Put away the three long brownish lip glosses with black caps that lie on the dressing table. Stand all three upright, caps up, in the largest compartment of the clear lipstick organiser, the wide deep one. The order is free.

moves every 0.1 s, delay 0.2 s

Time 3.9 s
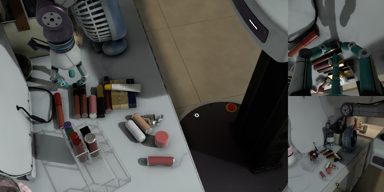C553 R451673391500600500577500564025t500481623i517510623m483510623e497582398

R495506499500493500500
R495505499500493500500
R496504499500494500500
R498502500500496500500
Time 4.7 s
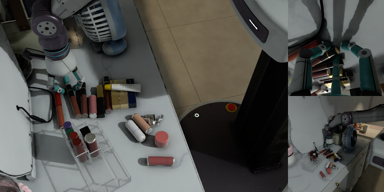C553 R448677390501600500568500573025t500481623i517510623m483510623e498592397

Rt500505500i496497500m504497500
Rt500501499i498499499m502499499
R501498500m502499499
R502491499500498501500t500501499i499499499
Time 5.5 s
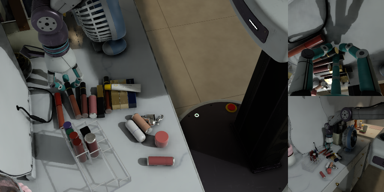C553 R449671388500600500565500576016t500485623i512507622m486508623e497582396

R508475484500497499500
R508480484500498499500
R507486487
R504492493
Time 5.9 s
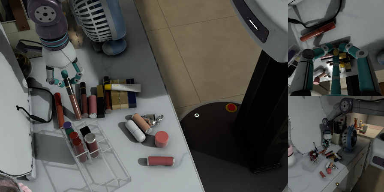C553 R452660382500600500561500579016t500485623i512507622m486508623e499570392

hold
R501499501
hold
Rt500502499i498499500m503498499
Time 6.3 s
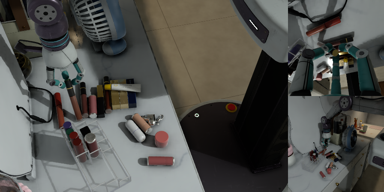C553 R453659380500600500561500579016t500485623i512507622m486508623e499568391

R501498500t500506497i494496497m508495496
R501498499t500509496i490494495m512493494
R502498498500499500500
R502498498i494496497
R502497497500499500500t500505498i498499499m507496497
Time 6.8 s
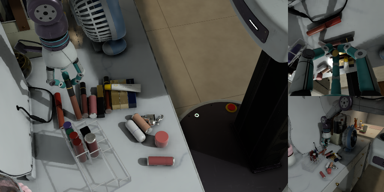C553 R453658379500600500561500579011t500486622i508505621m488507622e499568390

R503496496500498500500
R505490499500498501500m507495497
R507483503499497502500t500506498
R510473506499495503500
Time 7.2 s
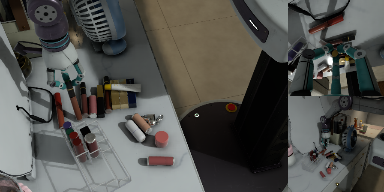C553 R454657377500600500559500581012t500486622i508505621m487507623e500565389

R513466507499493504500
R514463505499491505500m507495496
R514465502499489505500t500507497i497498498m508494495
R513472493500484506500t500508496i496497497m509493494
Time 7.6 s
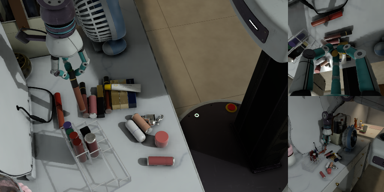C553 R458645379494600499552504585011t500486623i508505621m488507623e505548391

R511480484500478507500t500509496i495496497m510492494
R510488477501474508500m510492495
R509493473501472508500i496497498m510492494
R510496470502471508500i496497498m510492494
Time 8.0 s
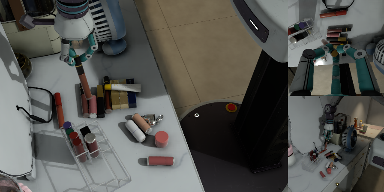C553 R462634375485599496527508596011t500486623i507504620m488507622e512538389

R510498469502471509500i496497498m510492494
R511499470502471509500m510492494
R512499470502471509500m510492494
R513499470502472510500m510492494
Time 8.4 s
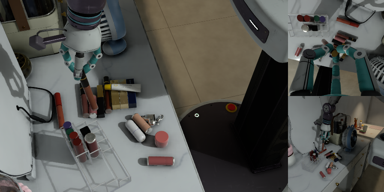C553 R466633362476596490484507599010t500486623i507504621m488507623e516535383

R514499469502472510500m510492494
R515499470503472510500m509491494
R516499470503472511500m509491494
R517499470503472511500m509491494
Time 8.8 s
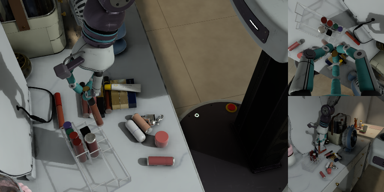C553 R471633349468593481445498583011t500486623i507504621m488507623e520534377

R516499470503473512500i496497498m509491494
R513500470502474512500i496497498m509491494
R509501470502477511500i496497498m509491494
R499502473502483508500t500507496i498498498m507492495
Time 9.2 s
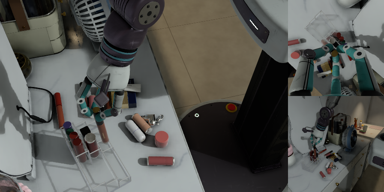C553 R477633336462588471418483555011t500486623i507504621m488507623e524534372

R489503478501490505500t500507497i499499499m506493496
R485503485i499499499m506492496
R486502490t500508496i498498498m508492495
R492500496i497497498m508491495
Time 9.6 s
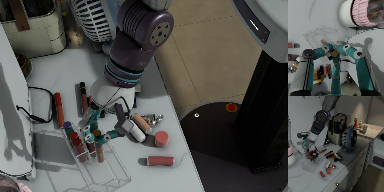C553 R475634325460585466411472535011t500486623i508505621m488507623e523539367

R497500500i497497498m508491495
R500499502i497497499m508491495
Ri498497499m508491495
Rt500506497i500499500m506492496
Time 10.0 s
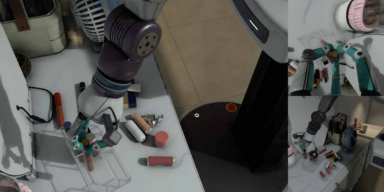C553 R472635323460585466411472536011t500487622i508505620m488507623e522541367

Ri500499500m506492496
Ri500499500m506492496
R500499503i499499499m506492496
R500499503500500500500i499498499m506492496
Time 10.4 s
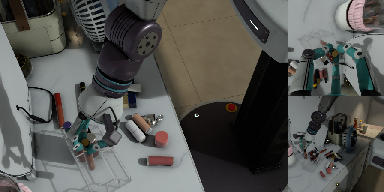C553 R472635323460585466411472536012t500486622i509505621m488507623e522541367

Rt500507497i499498499m506492496
Ri499498499m506492496
Ri499498499m506492496
R499504502499501500500i499498499m506492496
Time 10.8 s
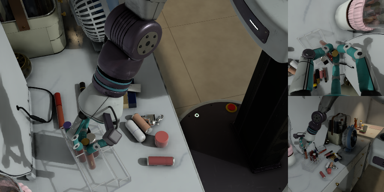C553 R472635323460585466411472536012t500486622i508505621m488507623e522541367

R496512502498503499500i499498499m506492496
R496521502498504499500i499498499m506492496
R497528502i499498499m506492496
R499530502i499498499m506492496
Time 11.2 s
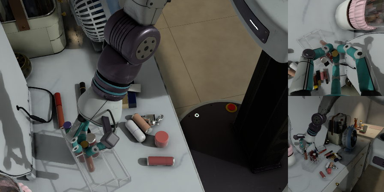C553 R471640323459585466412474539012t500486622i508505621m488507623e520545366

R500528502i499498499m506492496
R500522502t500508497i498498499m507491496
R500515502i499498499m507491496
R500508502i499498499m507491495
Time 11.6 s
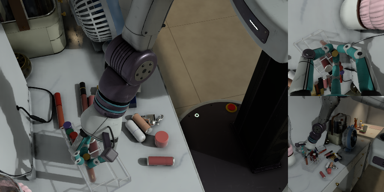C553 R471652323459585466412474540011t500486623i508505621m488507623e517554363

Ri499498499m507491495
R501501502t500507497i498497499m507491495
Rt500508496i496496498m508490495
Ri496496497m508490494
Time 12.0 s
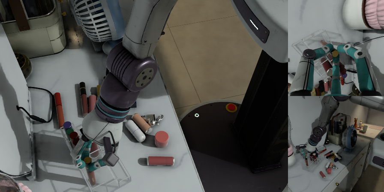C553 R471654323459584466412474540011t500487623i508505621m488507622e517556363

R500500502t500504498i498498499m504495498
R500499502t500500501i501500500m500500501
R500498502t500498500i503502500m498501500
Rt500496500i504503500m497502500
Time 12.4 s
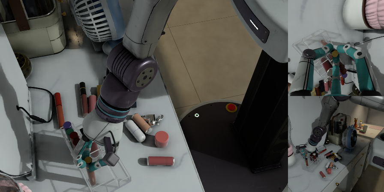C553 R471653323459585466412474540013t500486623i509505621m487508623e517555363

Ri504502500m497502499
Rt500497500
Rt500498500i503502501m499501500
R500494501i503502501
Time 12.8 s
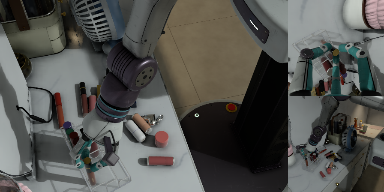C553 R471653324459585466412474540020t500482623i512507621m484509622e517555363

R500486501t500499500i504502502m499500501
R500478503499501499500
R499471506499504499500
R497473513497508497500
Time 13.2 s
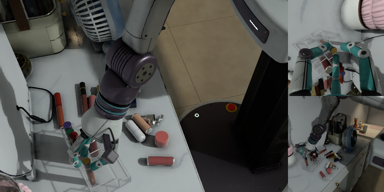C553 R471648323459585466412474541024t500481623i516509623m483510623e518551364

R495481521495515495500
R492491528493521493500
R491499532492525491500
R493504535491527491500
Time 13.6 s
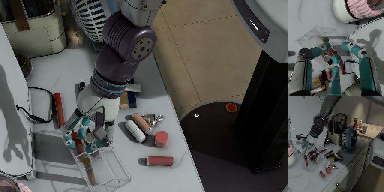C553 R469640331458585468421483559025t500481623i516509623m483510623e519544369

R493505536491528492500
R494506536491528492500
R495507536491527492500
R496507535491527493500
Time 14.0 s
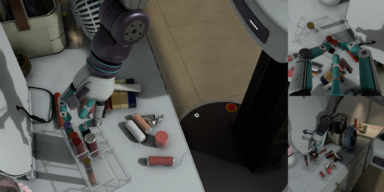C553 R466642345458587474450501587025t500481623i516509623m483510623e515543375

R497508535491527493500
R498510535492528491500
R498512535494528490500
R497515535495527488500
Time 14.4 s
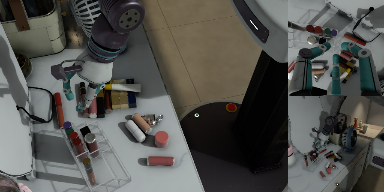C553 R465646358458589481489516598025t500481623i516509623m483510623e512543380

R497518534497526486500
R496521533499524484500
R496524532501523482500
R496525529502521481500
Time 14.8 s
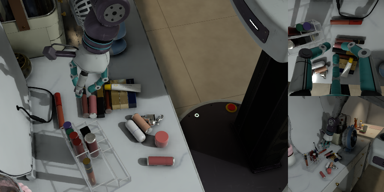C553 R464654372471595490530518593025t500481623i516509623m483510623e506549386

R496524526503519482500
R497520521502515486500
R499513514502510490500
R500507508501505495500
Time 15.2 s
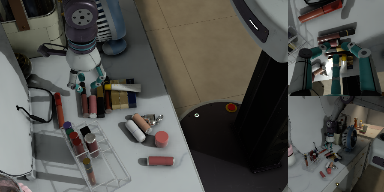C553 R462665383497600499559502580025t500481623i516509623m483510623e500562391

hold
R501500501500500500500
hold
hold
hold
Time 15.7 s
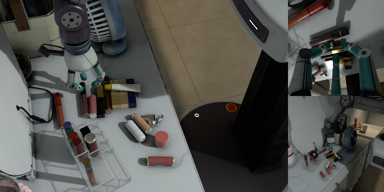C553 R462666384500600500562500579025t500481623i516509623m483510623e499565392

hold
hold
R501499500
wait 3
R497502508
R493506515500499500500
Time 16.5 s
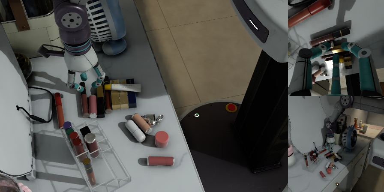C553 R462666384500600500562500579025t500481623i516509623m483510623e499565392

R490509519500498500500
R490511519
R494514513
R497515507
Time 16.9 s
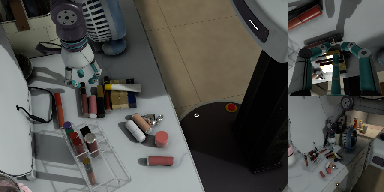C553 R459670390500600500560500580025t500481623i516509623m483510623e498570396

R499514502
R500512501
R501508501
hold
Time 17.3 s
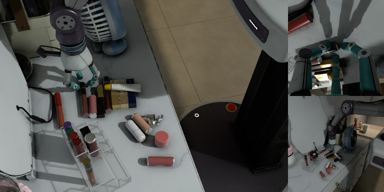C553 R458677392500600500560500580025t500481623i516509623m483510623e497577397

hold
Rt500504500i496498500m504497500
hold
Rt500505500i496498500
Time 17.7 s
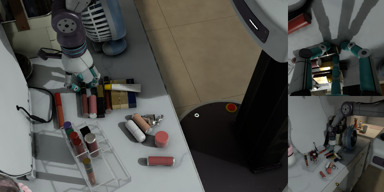C553 R458677392500600500560500580024t500481623i516509623m484509623e497577398

Rt500501500i498499499m502499499
R501498500
R501491499500503500500
R501482497500506500500
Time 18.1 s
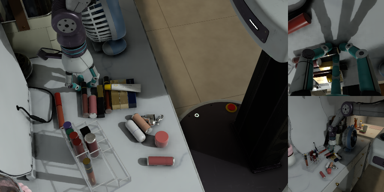C553 R458676392500600500561500580017t500484623i512507622m486508623e497577397

R502475493500508500500t500502499
R503472489500510500500
R504473485500510500500
R504475483500509500500
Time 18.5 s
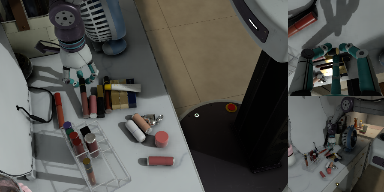C553 R459668389500600500569500573017t500484623i512507622m486508623e498568395

R504480484500506500500t500501500
R504486487
R503492492
hold
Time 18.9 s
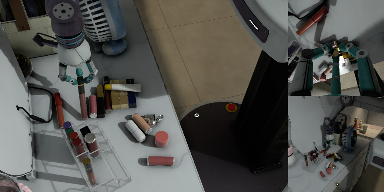C553 R460659382500600500575500566017t500484623i512507622m486508623e500561391

hold
hold
R500499500t500504498i496498498m505497498
R501498499t500508496i492495496m509495496
R501498498t500509496i490494495m511493495
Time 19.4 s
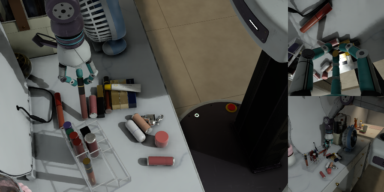C553 R460658381500600500575500566017t500484623i512507622m486508623e501561391

R501497498500499500500
R502497497i495497497
R502495496500498500500t500505498i499499500m506496497
R501489498500496501500m506496497
